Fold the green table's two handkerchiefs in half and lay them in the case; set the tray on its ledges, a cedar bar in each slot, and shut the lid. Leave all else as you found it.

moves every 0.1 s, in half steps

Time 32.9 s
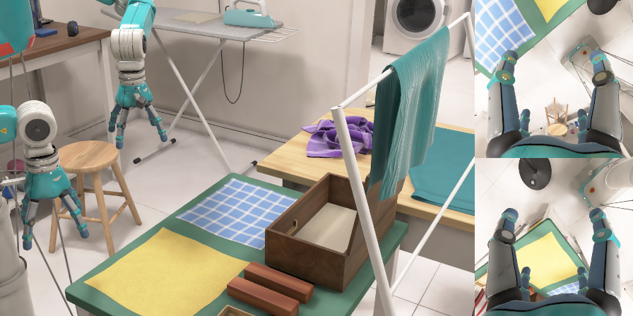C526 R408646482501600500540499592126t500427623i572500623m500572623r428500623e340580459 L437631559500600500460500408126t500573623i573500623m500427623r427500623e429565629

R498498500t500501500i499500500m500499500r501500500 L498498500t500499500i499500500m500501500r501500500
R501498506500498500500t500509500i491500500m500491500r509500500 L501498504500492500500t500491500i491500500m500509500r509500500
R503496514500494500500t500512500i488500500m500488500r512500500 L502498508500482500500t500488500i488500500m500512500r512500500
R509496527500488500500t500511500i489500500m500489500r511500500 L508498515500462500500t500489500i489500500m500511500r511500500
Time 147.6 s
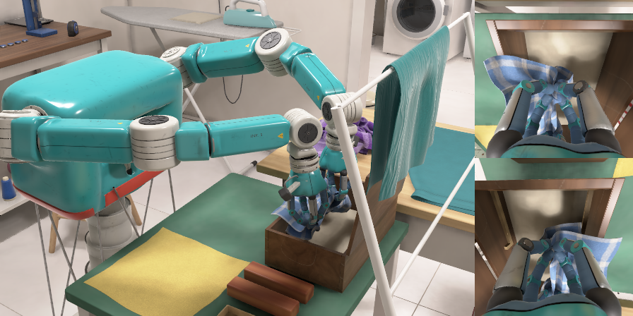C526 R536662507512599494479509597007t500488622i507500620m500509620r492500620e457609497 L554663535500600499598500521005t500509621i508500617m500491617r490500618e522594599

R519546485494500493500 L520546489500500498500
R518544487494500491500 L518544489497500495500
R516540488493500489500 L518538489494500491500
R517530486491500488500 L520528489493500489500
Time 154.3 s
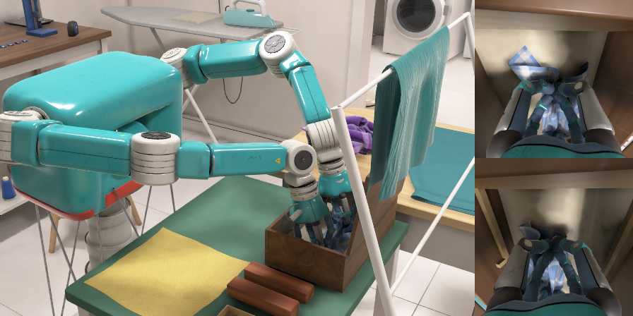C526 R540676505525596485481520596007t500488622i507500620m500509620r493500619e457616495 L559677532524595483595480523005t500509621i508500617m500491617r490500618e524596603

R500500498 L499500502
hold
hold
hold
R500498500500500498500 L502502500
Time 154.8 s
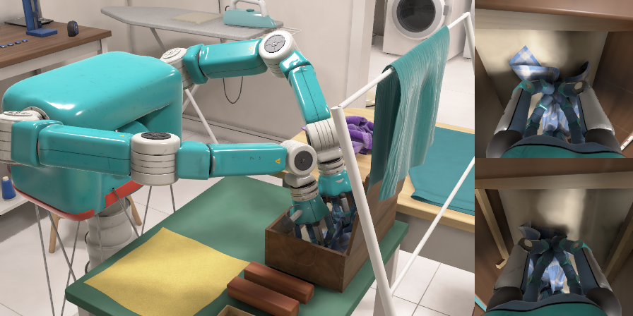C526 R541676505526596485481520596007t500488622i507500620m500509620r493500619e457617495 L559677532525595483595480523005t500509621i508500617m500491617r490500618e524596603

R503498497 L504502499
R507500494499500496500 L507500496500502498500
R511500493497502497500 L511500493497502497500
R512498491497502495500 L515500492497500495500
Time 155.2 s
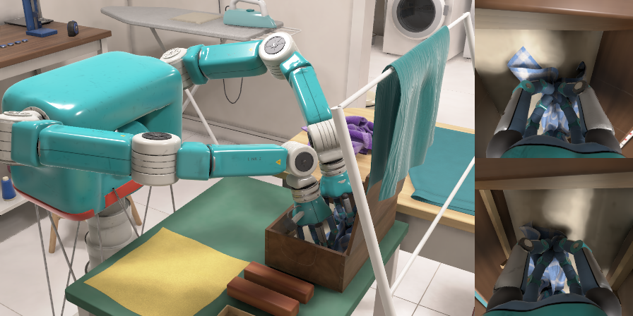C526 R542676503528595484482522596007t500488622i507500620m500509620r493500619e457617495 L560677530526595481595479523005t500509621i508500617m500491617r490500618e524597603

R513496493497500495500 L515498492497500495500
R510496491497500495500 L511498493497502495500
R509496494 L509498496
R505496497500500498500 L506498499
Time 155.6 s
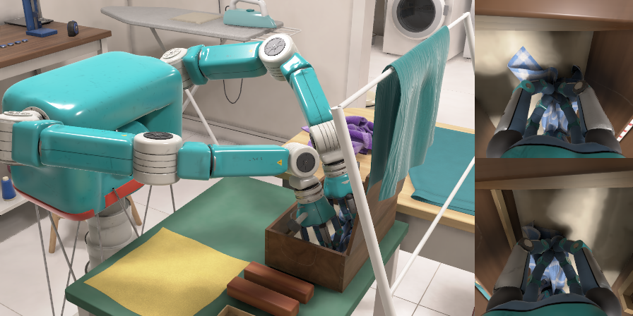C526 R545676502531593482483524596007t500488622i507500620m500509620r493500619e458618497 L563676529528594480594476523005t500509621i508500617m500491617r490500618e524598602

R502498500 L502500500500500498500
L500498500
hold
hold
R498488500 L498488500
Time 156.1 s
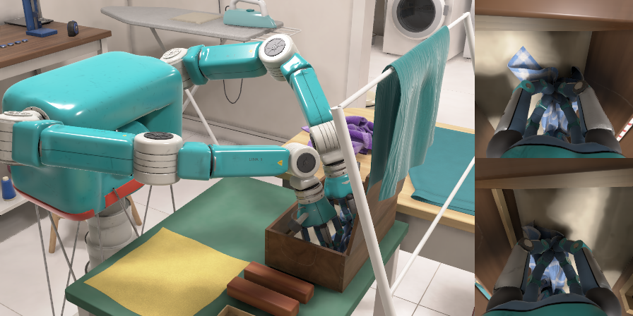C526 R545676502531593483483524596007t500488622i507500620m500509620r493500619e458618497 L563676529529593479594476523005t500509621i508500617m500491617r490500618e524598602

R496474501 L497474503500498502500
R495454503500500502500 L497454503
R493436504501500504500 L493438504503500503500
R485424508503500505500 L486424510503500505500
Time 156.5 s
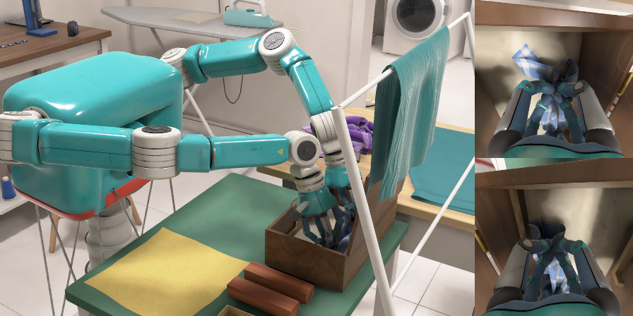C526 R544668502530594483482523596007t500488622i507500620m500508620r493500619e458613496 L562668529527594481595477523005t500509621i508500617m500491617r490500618e524594603

R477418514506500509500 L477416514504498509500
R463420524507500513500 L463420524507500513500
R448426533508500515500e488452478 L450426533510500514500
R434438541510500516500e485456471 L436438542512500516500
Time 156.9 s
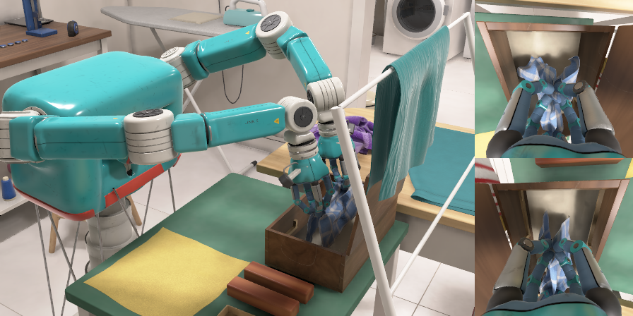C526 R537651507522597488480517597006t500488622i507500620m500508620r493500619e456603493 L555652534519597485596484523005t500509621i508500617m500491617r490500618e522584609

R423450546513500518500e481462464 L423450548513500518500
R416466551511500518500 L416466553510500516500
R412476552510500514500 L414476554510498514500t500480487
R408490553510500514500 L408488555510500514500
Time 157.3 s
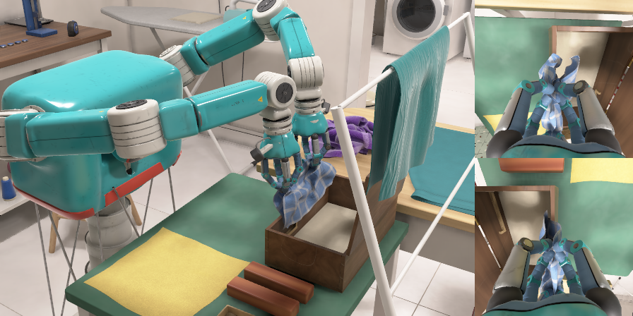C526 R519643518510599495479507597006t500488622i506500620m500508620r493500619e451597484 L537644545508599493597494522005t500509621i508500617m500491617r490500618e521574618

R408496551507500513500e479494466 L408496553507500513500r521500485
R408502553507500511500e481492472 L408502555506500509500i480500486e489476540
R411506550 L412508552503500505500t500480486m500520486e487474532
R417514547 L417514547
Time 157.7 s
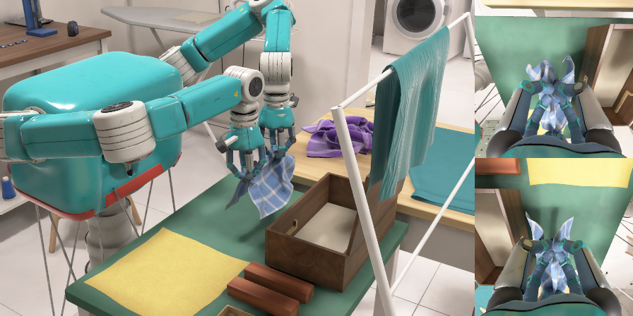C526 R502644528504600500478501598006t500488622i506500620m500508620r493500619e446595477 L520644555502600497598499521005t500509621i508500617m500491617r490500618e518569627

R426524543500500500500 L426522545500498500500r522500484
R441532535497500495500 L443532537497500495500
R456540523493500489500 L459542524493500487500
R478550512490500484500 L480550511489500482500
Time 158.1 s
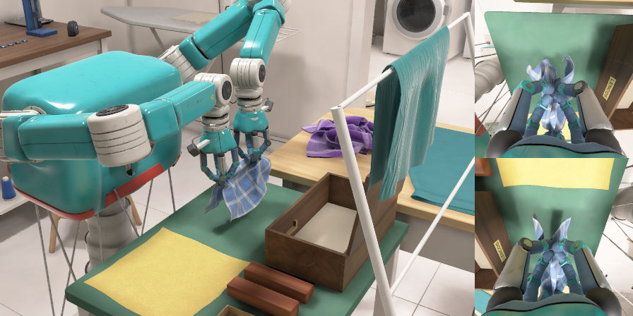C526 R486651537508600497478505597006t500488622i506500620m500508620r493500619e445596475 L505651564506600494597495522005t500509621i508500617m500491618r490500619e517566630

R498556500487500481500 L498556500487500481500
R514558490487500481500 L513556493487500481500
R523556484487500481500 L523556486487500481500
R528552481487500482500 L531552482487500482500
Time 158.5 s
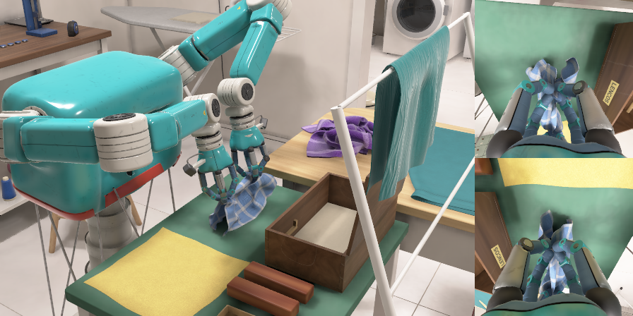C526 R489663535523597488480517596006t500488622i506500620m500508620r493500619e447600476 L507663562521597485596483523005t500509621i508500618m500491618r490500619e518568624

R532548480490500486500 L532548480490500486500e510524467
R534542477493500489500 L534542479493500489500
R534538477494500491500 L534536479496500491500
R530532480e505516505 L531530482496500493500
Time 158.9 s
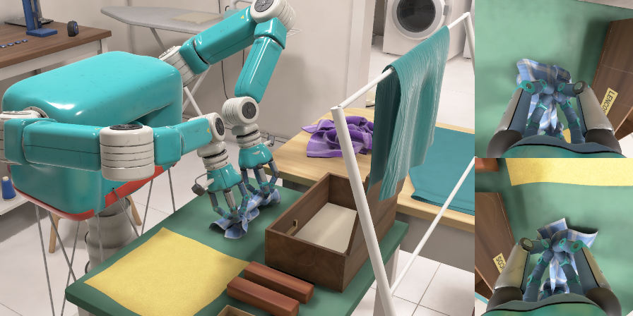C526 R495671531530594483482523595006t500488622i506500620m500508620r493500619e448605476 L513672558528594480594477524005t500509621i508500618m500491618r490500619e520574618

R525524484497500497500e502512501 L525524486
R518514487e503508503 L518516489
R512510491 L513510493500500498500
R507506496500500498500 L508506498
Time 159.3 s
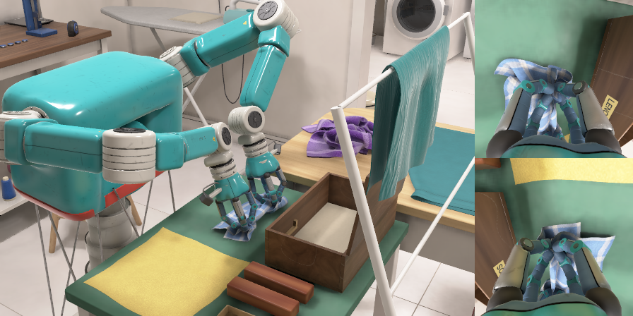C526 R500676528532593481482525595006t500488622i506500620m500508620r493500619e448606477 L518676555530593479594475524005t500509621i508500618m500491618r490500619e521577615

hold
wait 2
Rt500517489i480500484m500478484r521500485 L500498502t500483489i484500489m500517489r518500488
R500498498t500501497i499500496m500497496r503500497 Lt500500497i500500499m500500499r501500498
R498496500t500481501i522500503m500521503r479500503 L500496502t500521502i521500505m500479505r480500504
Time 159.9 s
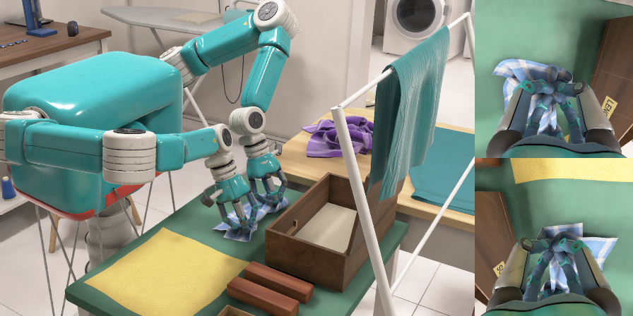C526 R500676527533593481482525595007t500488622i506500620m500508620r492500619e448607477 L519676555530593479594475524005t500509621i508500618m500491618r490500619e521578615

R498496500t500475502i531500504m500529504r470500504 L499496502t500528502i529500506m500472506r472500505
R499490502t500474502i533500504m500531503r469500503 L497492503t500527503i529500505m500471505r471500504
R497484503t500487500i519500501m500518501r482500501 L495484503t500513500i517500501m500484501r484500501
R492474502t500496500i507500500m500507500r493500500 L493474506i507500500m500494500r494500500
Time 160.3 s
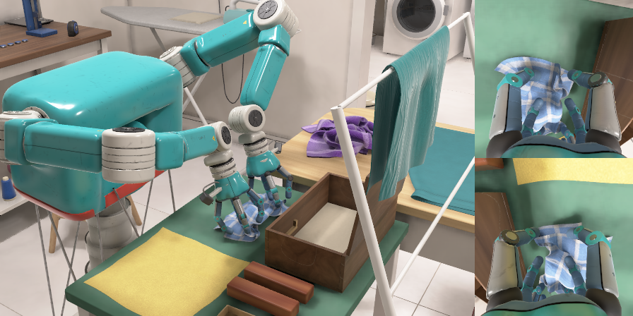C526 R500674527533593481482526595062t500461623i537500623m500537623r463500623e448606476 L518675555530593479594475524061t500538623i537500623m500463623r463500623e521577616

R488468503t500501500 L494468508i501500500
R484464504501500504500 L491464513501500504500e488474519
R481466507504500507500 L487466515504500507500
R480472509508500515500 L484472518509500512500
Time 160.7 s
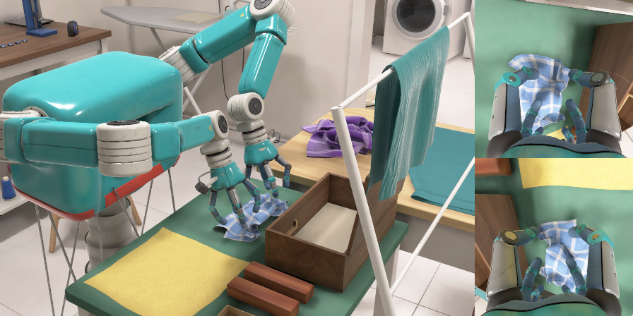C526 R497668528530594482482524595062t500462623i538500623m500538623r462500623e447602475 L516668558528594480594477524062t500538623i538500623m500462623r462500623e519571621

R476478510511502520500 L480478519514500517500
R474484512514502523500 L480484521516500523500
R473488515517500527500 L477486522517500527500
R474490512514500525500 L479490522516500525500
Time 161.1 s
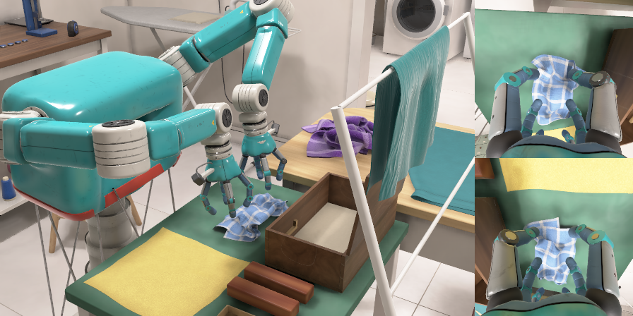C526 R491665531513599492479510597062t500462623i538500623m500538623r462500623e446602474 L512665562512599491597490522062t500538623i538500623m500462623r462500623e519571625

R478492510512500522500 L481492517515500519500
R483492508510500516500 L484494512512500514500
R489494507507500511500 L489494507506500509500
R495496503 L495496505503500505500
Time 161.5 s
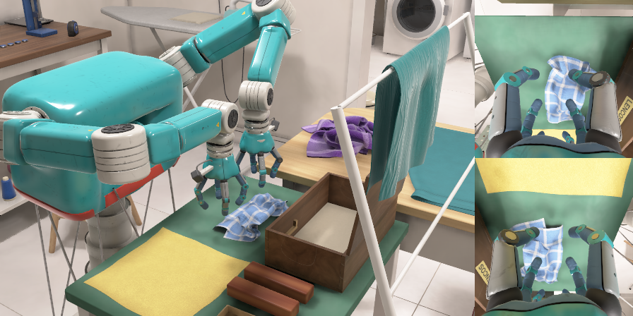C526 R487663533501600499479501598062t500462623i538500623m500538623r462500623e446604473 L508664565501600499598499521062t500538623i538500623m500462623r462500623e520572626

hold
hold
R498498500
hold
R502500501501500496500 L502500500496500499500
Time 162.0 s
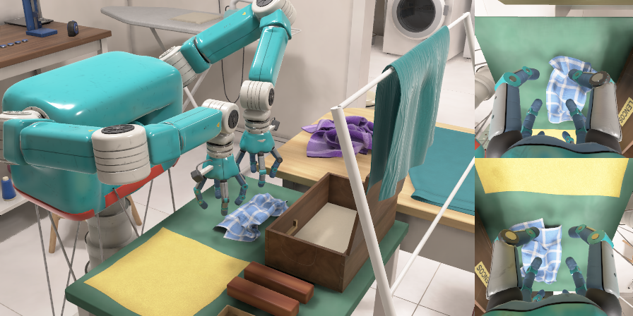C526 R487664533501600500478500598062t500462623i538500623m500538623r462500623e446604473 L508664565500600499598500521062t500538623i538500623m500462623r462500623e521573626

R505502503502500491500 L505502497491500496500
R509506504502500483500 L509506496483500496500
R514510505505500476500 L513510495476500495500
R516516506507500471500 L515516492472500494500
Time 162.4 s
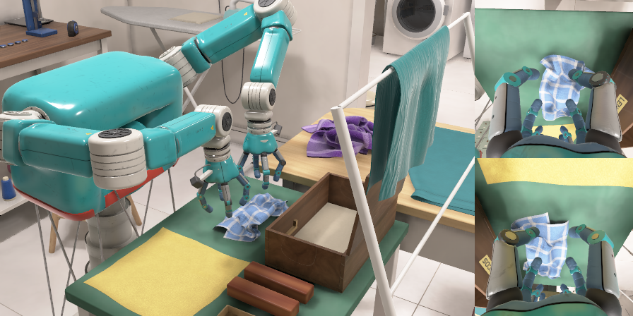C526 R490666534515599503479500598062t500462623i538500623m500538623r462500623e445605471 L511666564503599485598500521062t500538623i538500623m500462623r462500623e522574630

R518518506507500469500 L516518490469500493500e506508525
R515520504506500474500 L515518492474498494500
R509520504504500481500 L509520496480500495500
R503522503503500487500e497512495 L504522499487500497500
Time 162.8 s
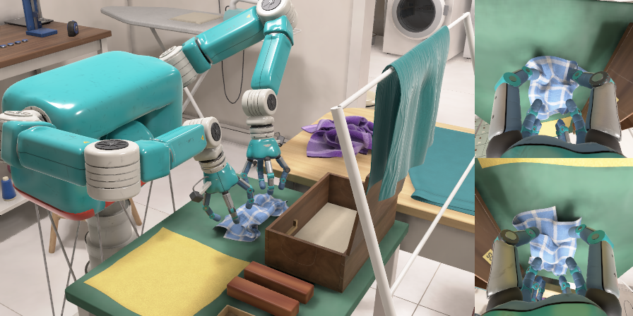C526 R494671535531595507479500598062t500462623i538500623m500538623r462500623e443609468 L514671562507594468598500521062t500538623i538500623m500462623r462500623e523576635

R501520504502500491500 L500522500491500498500
R499520502 L499520502
R498518500501500498500 L497516503
R498512499 L498510500498500500500
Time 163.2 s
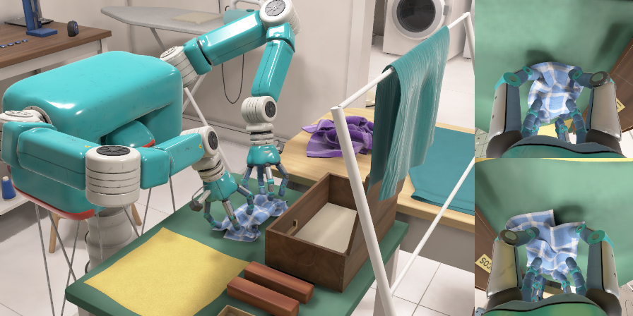C526 R494675535535594508479500598062t500462623i538500623m500538623r462500623e443612468 L514676562508594465598500522062t500538623i538500623m500462623r462500623e525580635

R498506500500500498500 L498506500
hold
hold
hold
L500498500i501500500
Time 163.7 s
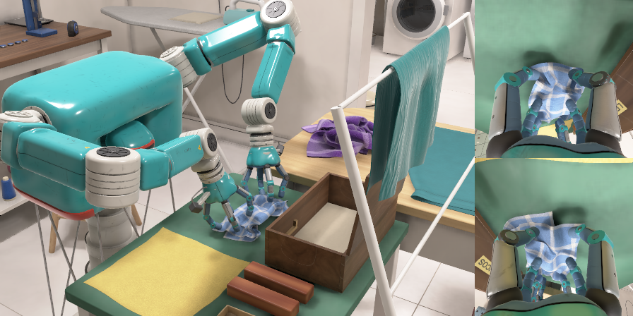C526 R494676535535593507479500598062t500462623i537500623m500538623r462500623e442612468 L514676562507593465598500522062t500538623i537500623m500462623r462500623e526581635

R500500500 L500500500500500498500
L500500498
R502500501i501500501
R500500502 L500502500
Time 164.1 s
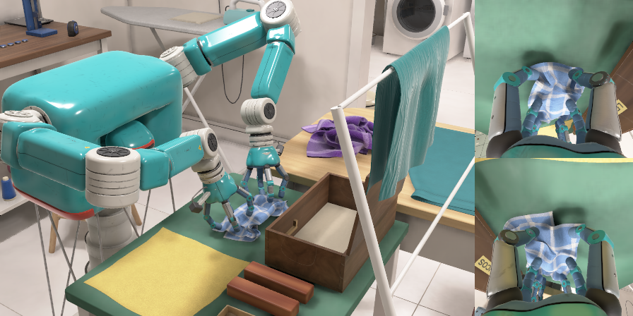C526 R494676535535593507479500598062t500462623i538500623m500538623r462500623e443612468 L514676562508593465598500522062t500538623i538500623m500462623r462500623e526581634

R498500500500500502500 L496502501500502500500
R490502502 L491502506502502501500
R481502505499502504500 L483502514506500501500
R471504507498502509500i503500501 L476504520508498500500i503500501
